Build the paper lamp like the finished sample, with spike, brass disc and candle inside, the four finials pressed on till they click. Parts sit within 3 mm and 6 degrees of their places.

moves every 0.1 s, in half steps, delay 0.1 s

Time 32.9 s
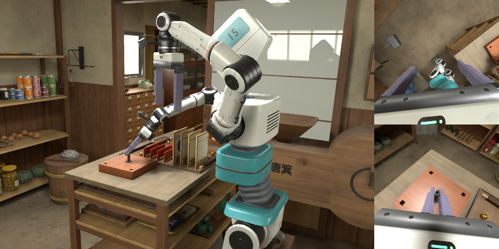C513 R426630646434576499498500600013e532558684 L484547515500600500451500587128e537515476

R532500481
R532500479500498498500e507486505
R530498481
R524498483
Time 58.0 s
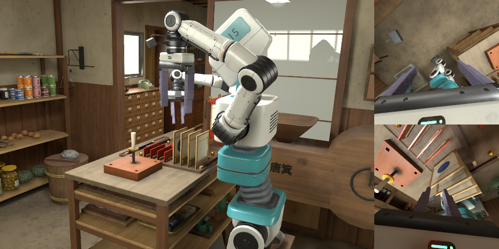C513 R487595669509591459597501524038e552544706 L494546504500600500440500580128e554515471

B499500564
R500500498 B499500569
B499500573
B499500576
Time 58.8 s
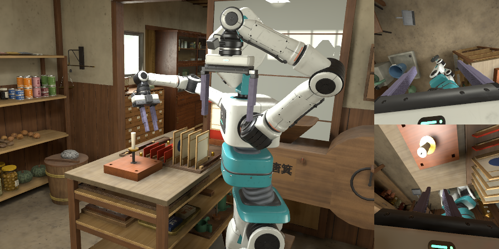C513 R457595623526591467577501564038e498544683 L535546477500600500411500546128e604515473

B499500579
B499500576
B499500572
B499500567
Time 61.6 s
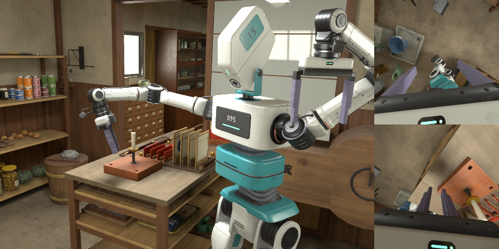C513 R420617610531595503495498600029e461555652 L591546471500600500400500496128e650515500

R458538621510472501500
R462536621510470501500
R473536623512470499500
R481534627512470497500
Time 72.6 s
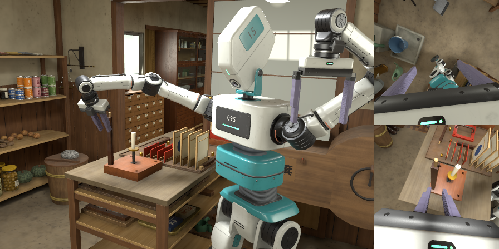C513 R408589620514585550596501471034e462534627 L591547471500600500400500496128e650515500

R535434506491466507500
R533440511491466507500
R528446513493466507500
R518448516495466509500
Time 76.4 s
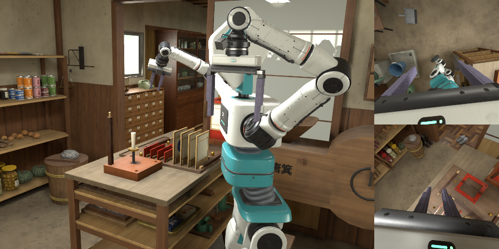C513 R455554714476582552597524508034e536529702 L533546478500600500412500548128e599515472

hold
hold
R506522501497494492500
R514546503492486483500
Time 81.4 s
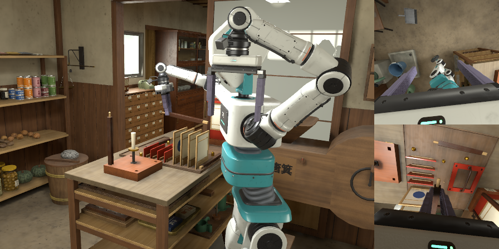C513 R473586708514599502547492588019e534540707 L533546478500600500412500548128e599515472

R440432410529498525500
R440440404529498529500e476446462
R441446399530498533500e477444456
R445450395530498537500e477446452
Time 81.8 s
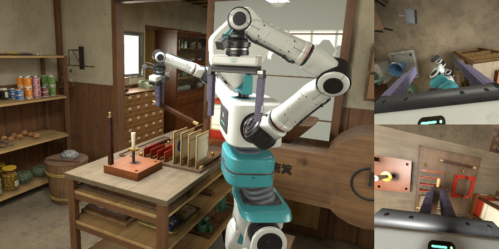C513 R460571688494597524549482585019e529528698 L533546478500600500412500548128e599515472

R447452391528498539500e477448448
R452454388525496544500e478448444
R458456386523494548500e482452440
R466458383521492550500e483454435
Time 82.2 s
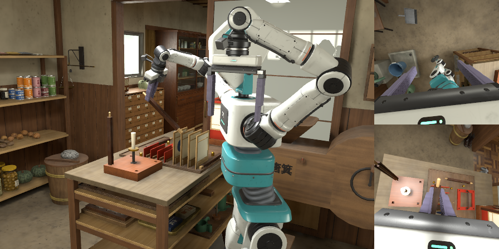C513 R449561664464583544554480582019e524517686 L533547478500600500412500548128e599515472

R472462380519492550500e482456427
R476474380517490550500e480460422
R482488381515488551500e475466416
R489514391511488549500e469478411
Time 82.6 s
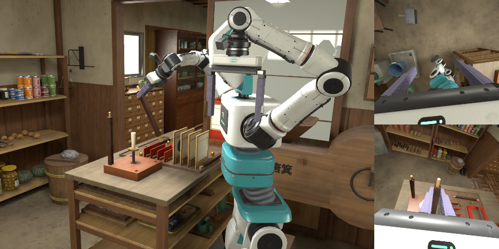C513 R443554637434555551555489583019e519508668 L533546478500600500412500548128e599515472

R494540402509488545500e460492404
R497560428507490533500e455508414
R499572454504494520500e455520430
R500572478501498510500e463526452
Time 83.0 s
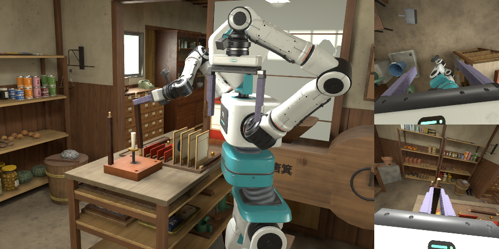C513 R442563618417529548550498587019e510509649 L533547477500600500412500548128e599515472

R501562490e468526467
R502548496e476520480
R500536500500500500500e483514488
R500520500
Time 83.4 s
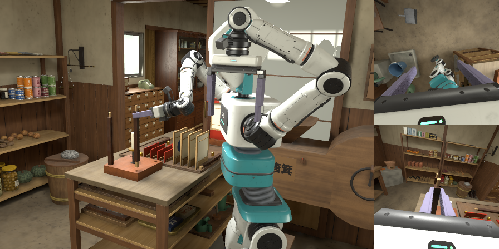C513 R442576616416526548549500587019e504513643 L533546478500600500412500548128e599515472

R500506500
hold
hold
hold
R500502502
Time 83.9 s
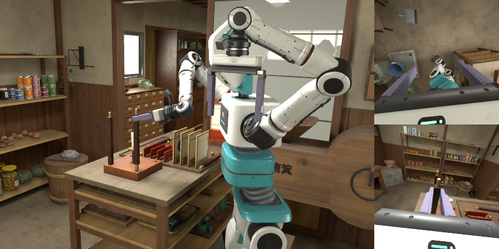C513 R442578616416526548549500587019e504514643 L533546478500600500412500548128e599515472

R500506502
R500508500
R500510500
R500510500
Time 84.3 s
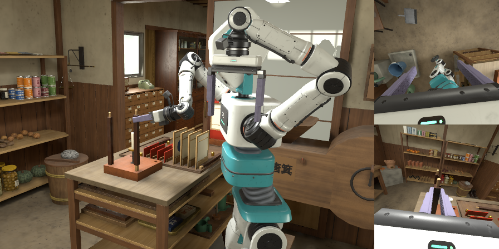C513 R442579616416526548549500587019e503515643 L533546478500600500412500548128e599515472

R500512500
R500510500
R500510500
R500510500
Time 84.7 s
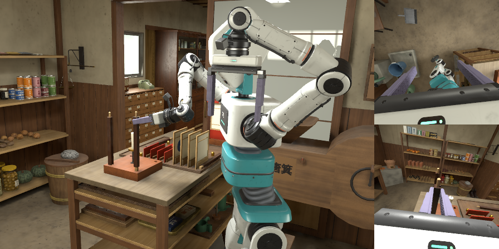C513 R442582616416526547549500587019e502516642 L533546478500600500412500548128e599515472

R500510500
R500510500
R500510500
R500510500
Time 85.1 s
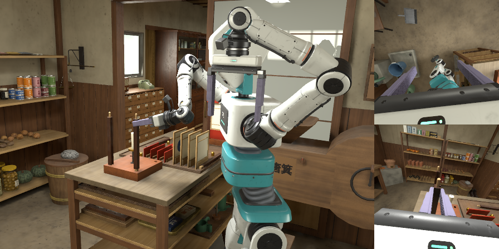C513 R442584616416526548549500587019e501517641 L533546478500600500412500548128e599515472

R500510500
R500510500
R502508500
hold
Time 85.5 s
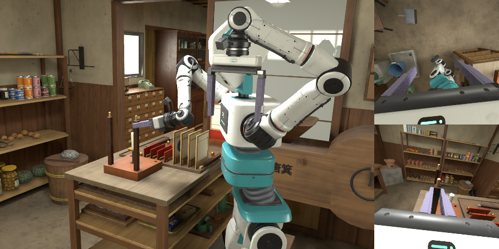C513 R442586616416526548549500587019e500519640 L533546478500600500412500548128e599515472

hold
R500500500
hold
R500500500500500500515
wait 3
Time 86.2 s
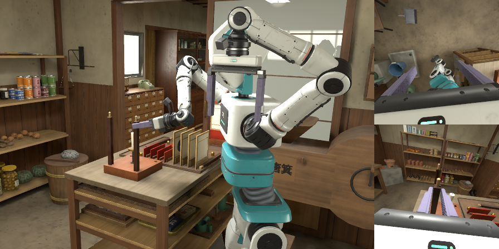C513 R442586616416526548549500587034e500519640 L533546478500600500412500548128e599515472

hold
hold
R510498495
R529492485e508490483
R546488479498502500500e512486479
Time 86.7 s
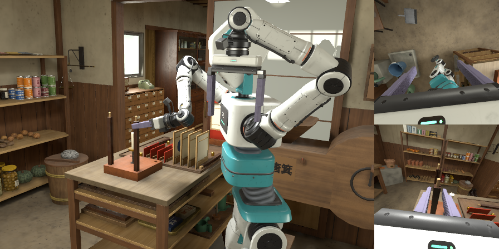C513 R444586615416526548549500587034e500518638 L533546478500600500412500548128e599515472

R556488480494502499500e522476476
R550498501487504495500e527470493
R532516535477510494500e514482539
R515530563469512493500e504500578
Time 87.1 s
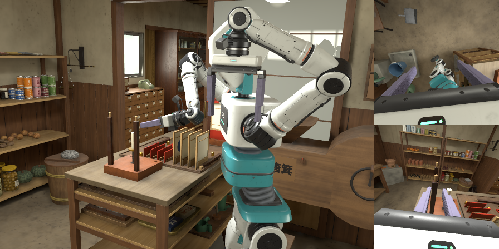C513 R455584614417531547551505586034e505513639 L533547477500600500412500548128e599515472

R504536574467514491500
R500536576469516489500e504524612
R496538579471516489500
R494540581471518491500
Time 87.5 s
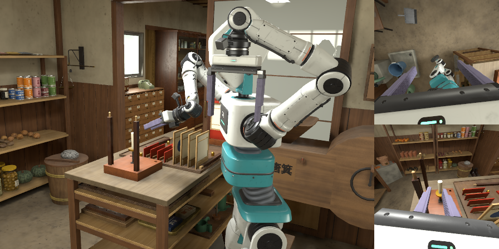C513 R455592630426548547561521576034e506518663 L533547478500600500412500548128e599515472

R492538579471520491500
R492538577471520491500e530562614
R492538579473520491500e534580613
R492538583475522491500e541586602
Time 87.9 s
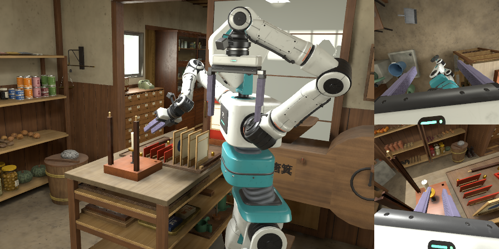C513 R454601647436563544573532560034e512531688 L533547478500600501412500548128e599515472

R492536583475524491500e547572582
R492536581475526491500
R492536579477526490500
R492538581479526488500e543554544
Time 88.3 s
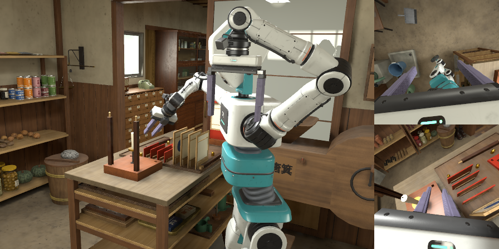C513 R452609665450576541585535539034e523544703 L533546478500600500412500548128e599515472

R490538581479526488500
R490538581481526490500
R492536581483528490500
R492534579483530488500
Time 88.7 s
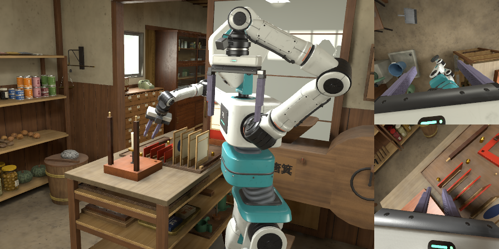C513 R450617683465586537594532515034e530553708 L533546478500600500412500548128e599515472

R492534579483530488500
R492534579485530488500e496502498
R492534581487530487500
R492532579489530487500
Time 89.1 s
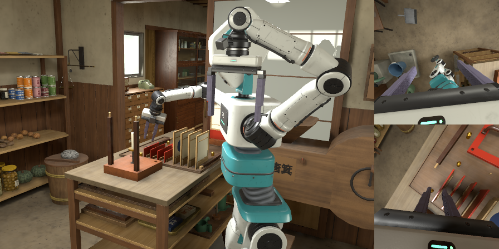C513 R448625701482593532597522490034e528554708 L533546478500600500412500548128e599515472

R492534581491530487500
R492534579493530487500
R492532575495530486500
R493528569495528488500
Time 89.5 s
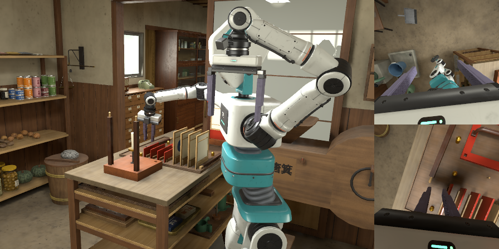C513 R446633718499596526594510466034e519556704 L533546478500600500412500548128e599515472

R494524561497524490500
R495518551499518492500
R496514541499514494500
R497510528500510496500
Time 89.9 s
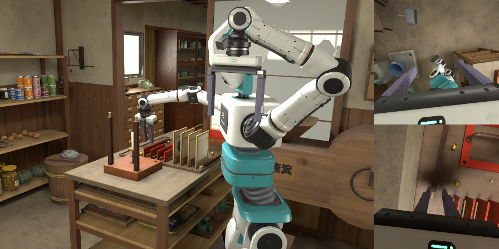C513 R445638730511597522587501451034e509561696 L533546478500600500412500548128e599515472

hold
R498500502502502500500
hold
hold
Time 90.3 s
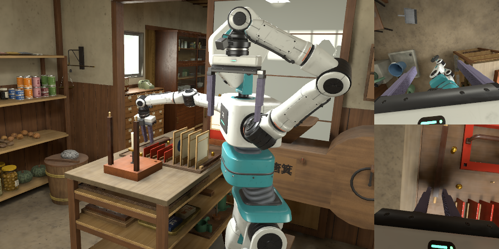C513 R445639733513597522585500448034e506563694 L533546478500600500412500548128e599515472

R500514502
R500530502
R500536500
R500532498
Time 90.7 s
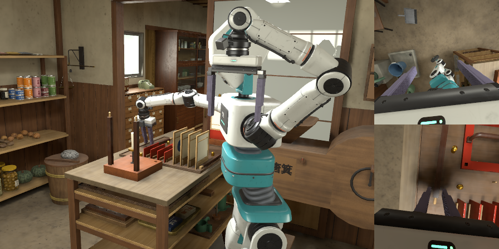C513 R445643733513597522585500448034e506565694 L533546478500600500412500548128e599515472

R500526500
R500520500500500500466
R500510500
hold
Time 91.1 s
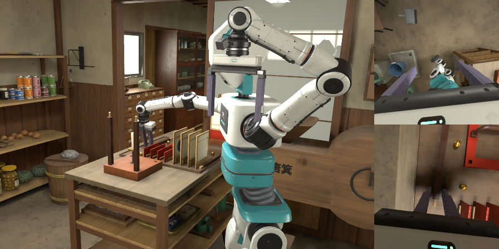C513 R445648733514597522585500448034e505568693 L533546478500600500412500548128e599515472

hold
hold
hold
R500496500
R500482500e500484500 Le500500500
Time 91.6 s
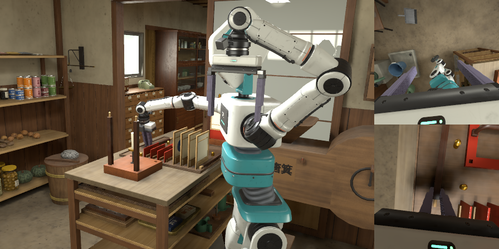C513 R445648733513597522585500448019e505567693 L533546478500600500412500548128e599515472

R500462498498500500500
R497438492494500503500
R496420482490500505500
R490406463479500512500
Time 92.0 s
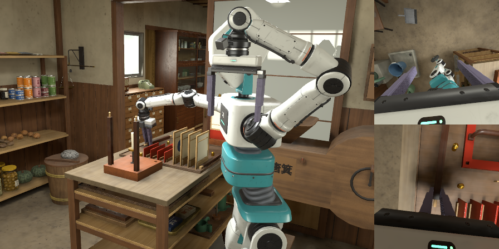C513 R445638732512597519585500448019e508561695 L533546478500600500412500548128e599515472

R484398445468500517500
R481398432460498520500e528466515
R480404426456498523500e528468513
R478410424454498525500
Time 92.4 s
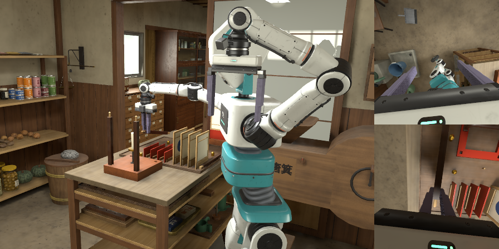C513 R441616719498600494586499448019e515553700 L533546478500600500412500548128e599515472

R478416422455498527500
R478418422455500527500
R478418424453500527500
R478418424453498527500
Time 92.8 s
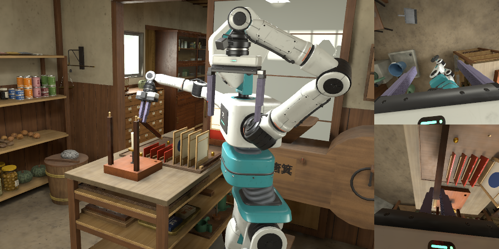C513 R436597702478589461586499449019e521552704 L533546478500600500412500548128e599515472

R478420424455498527500
R478422426455500527500
R480424428455500527500
R483432431456498525500e524518514
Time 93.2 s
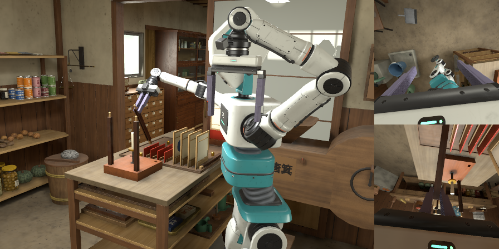C513 R431580686462565434587499450019e526556708 L533546478500600500412500548128e599515472

R483444437458498524500e524518514
R484466445464500522500
R487488455470500517500
R493516469477500512500
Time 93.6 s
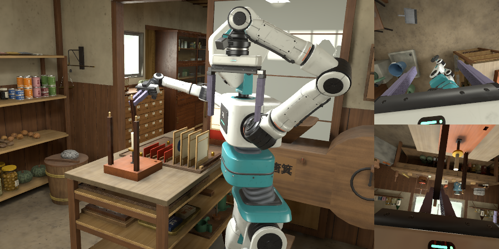C513 R428570672454536418587500451019e531561710 L533546478500600500412500548128e599515472

R496536482487500507500e511532507
R499540492e506530503 Le498500502
R500532498e502520504
R500516500500500500500e500508502
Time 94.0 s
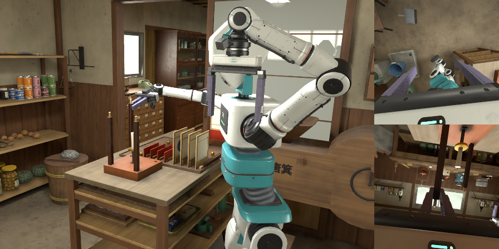C513 R427576669453526416587500451019e532567711 L533546478500600500412500548128e599515472

Re500502502
hold
hold
R500502498
hold
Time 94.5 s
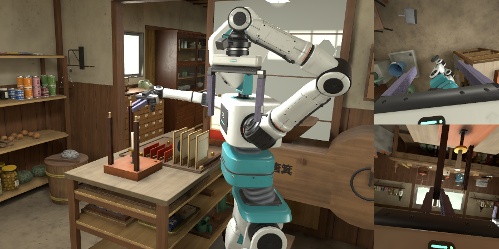C513 R427578669453526416587500451019e532567711 L533546478500600500412500548128e599515472

R500506498
R500508498e498512500 Le500500498
R500510498
R500512500
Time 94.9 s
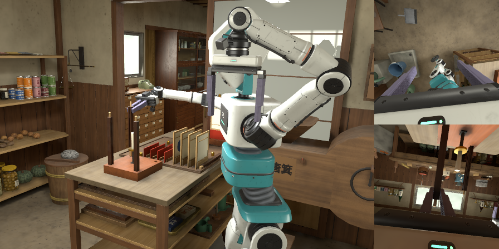C513 R427579668453526416587500451019e532569711 L533546478500600500412500548128e599515472

R500510500
R500510500
R500510500e498512498
R500510500e496516498
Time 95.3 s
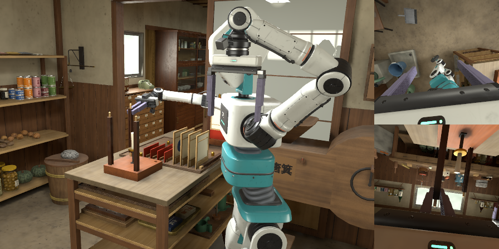C513 R427581668453526416587500451019e532570711 L533546478500600500412500548128e599515472

R500510500
R500510500
R500510500
R500510500
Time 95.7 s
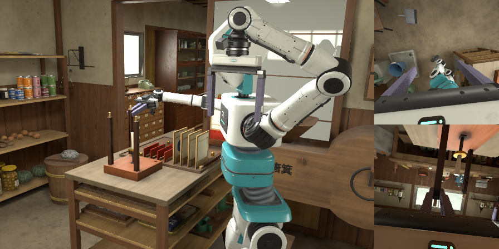C513 R427584668453526416587500451019e533572711 L533547478500600500412500548128e599515472

R500510500e498514498
R500510500
R500508500
R500502500
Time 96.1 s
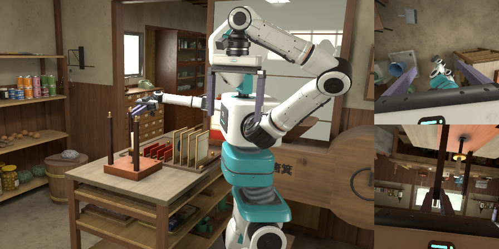C513 R427586668453526416587500451019e532574711 L533546478500600500412500548128e599515472

hold
hold
R500500502500500500515
hold
R500500500
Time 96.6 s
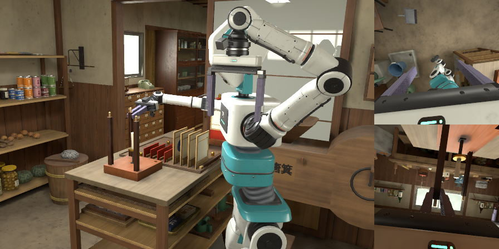C513 R427586669453526416587500451032e532574711 L533546478500600500412500548128e599515472

hold
R505496512
R517490532
R519480550511498505500
